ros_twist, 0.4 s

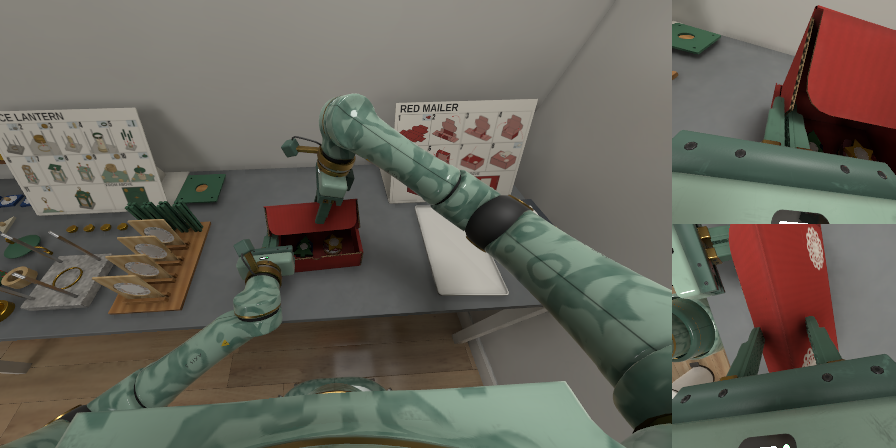R 494 16 179, -3 26 -96, 100 4 -2, 51. L 479 138 107, 96 6 -28, 6 -100 1, 2. Base. Head -3 53. Camera 157 -3 571, 60 -3 -80, -5 -100 0

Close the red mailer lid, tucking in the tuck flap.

right_twist: {linear: {x: 0.032, y: -0.005, z: -0.031}, angular: {x: 0.02, y: -0.58, z: -0.02}}
right_gripper: {position: 0.036}
left_twist: {linear: {x: 0.001, y: 0.001, z: 0.000}, angular: {x: 0.00, y: 0.00, z: -0.01}}
left_gripper: {position: 0.000}
cmd_vel: {linear: {x: 0.000, y: 0.000}, angular: {z: 0.000}}
head: {pan: 0.00, tilt: 0.00}
